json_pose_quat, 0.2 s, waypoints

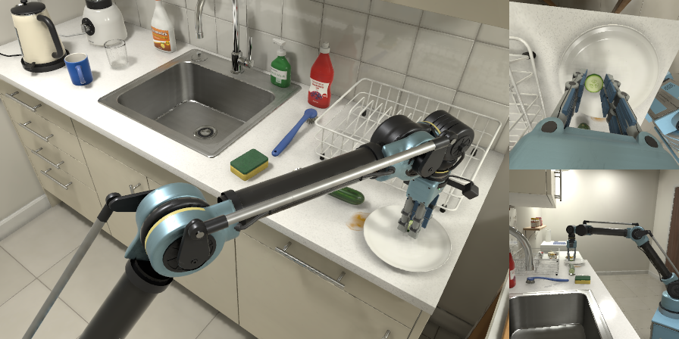R 1077 248 45, 1 -1 -100, -80 -60 0, 34. Camera 607 -348 793, 11 74 -66, 99 -15 0
{"arm": {"position": [1.077, 0.248, 0.045], "rotation": [0.003, 0.894, -0.448, 0.005], "gripper": 0.034}}

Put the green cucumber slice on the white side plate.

{"arm": {"position": [1.077, 0.248, 0.035], "rotation": [-0.001, 0.894, -0.448, 0.003], "gripper": 0.032}}
